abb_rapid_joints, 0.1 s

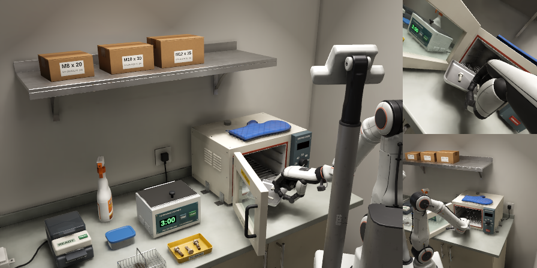R joints -19 0 142 -65 -49 59, 429 320 72, 13 37 -92, 38 84 39, 0, tips 25 58 154, 27 76 156, 9 64 89, -14 60 80, -31 59 72. Torso joints 513. Camera -1057 289 906, 91 23 -35, 24 -97 -1
MoveAbsJ [-18.7,-0.3,142.1,-65.2,-48.9,59.4], vmax, fine, tool0;
g_MoveTo 0.0;
Set_thumb [24.6,57.8,154.1];
Set_index [26.7,76.5,156.5];
Set_middle [9.3,64.1,88.7];
Set_ring [-14.2,60.2,79.7];
Set_little [-31.1,59.1,72.3];
Set_torso [513.2];

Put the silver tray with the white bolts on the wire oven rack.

MoveAbsJ [-23.0,-2.7,143.8,-53.8,-41.1,52.7], vmax, fine, tool0;
g_MoveTo 0.2;
Set_thumb [27.5,76.9,143.2];
Set_index [30.3,57.9,144.9];
Set_middle [9.3,64.1,88.6];
Set_ring [-14.6,60.2,79.7];
Set_little [-30.4,58.8,72.7];
